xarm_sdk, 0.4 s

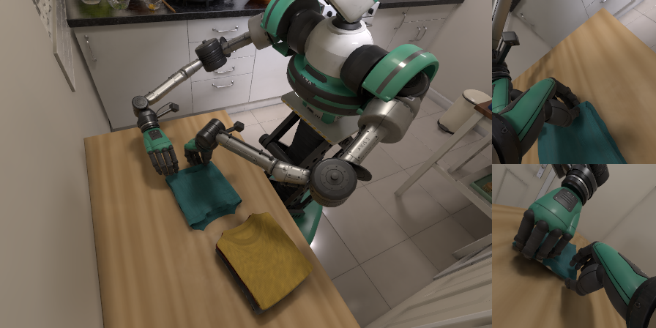R 540 -98 820, 0 48 -88, 3 88 48, 26, tips 15 26 124, 21 68 125, 4 68 125, -12 68 121, -27 70 109. L 431 -78 808, 1 15 -99, 1 99 15, 0, tips 16 -43 122, 21 -57 125, 4 -57 125, -13 -53 122, -28 -55 109. Base. Camera 687 429 1485, -43 -49 -76, -83 55 11
right.set_servo_cartesian([539.9, -98.5, 820.4, 151.4, -0.8, 178.6])
right.set_gripper_position(231)
right.move_thumb(15.0, 26.5, 124.4)
right.move_index(21.1, 67.6, 125.2)
right.move_middle(3.7, 67.6, 125.4)
right.move_ring(-12.3, 68.1, 121.5)
right.move_little(-27.4, 70.0, 109.4)
left.set_servo_cartesian([431.5, -78.4, 807.8, 171.2, 0.2, 179.4])
left.set_gripper_position(0)
left.move_thumb(15.7, -42.8, 121.6)
left.move_index(20.7, -57.1, 124.9)
left.move_middle(3.8, -56.9, 124.5)
left.move_ring(-12.9, -53.0, 121.9)
left.move_little(-28.0, -54.5, 109.5)
base.move(0.0, 0.0, 0.0)

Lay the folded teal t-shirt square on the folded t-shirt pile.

right.set_servo_cartesian([539.9, -99.9, 816.0, 147.7, -0.8, 178.7])
right.set_gripper_position(261)
right.move_thumb(15.5, 24.7, 124.4)
right.move_index(21.0, 69.2, 125.2)
right.move_middle(3.7, 69.0, 125.4)
right.move_ring(-12.3, 69.6, 121.4)
right.move_little(-27.4, 71.5, 109.4)
left.set_servo_cartesian([431.8, -78.2, 817.4, 169.2, 0.2, 179.3])
left.move_thumb(17.7, -57.0, 115.5)
left.move_index(20.4, -46.9, 121.2)
left.move_middle(4.4, -52.1, 122.8)
left.move_ring(-12.9, -52.0, 121.9)
left.move_little(-27.9, -54.7, 109.5)
base.move(0.1, 0.2, 0.0)
